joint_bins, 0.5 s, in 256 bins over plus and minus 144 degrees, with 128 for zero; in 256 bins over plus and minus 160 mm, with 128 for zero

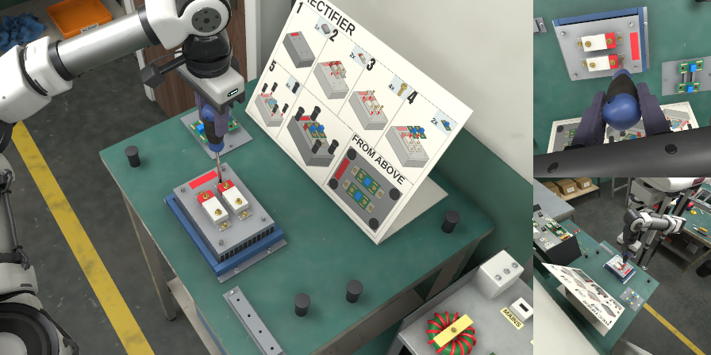R joints -95 107 68 99 69 109 151, 581 313 238, -1 1 -100, -31 95 1, 33. Torso joints 599. Base. Camera 429 -288 906, 23 55 -80, 93 -38 0

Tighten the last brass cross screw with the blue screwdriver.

127 133 132 128 124 124 87 56 128 128 128 128
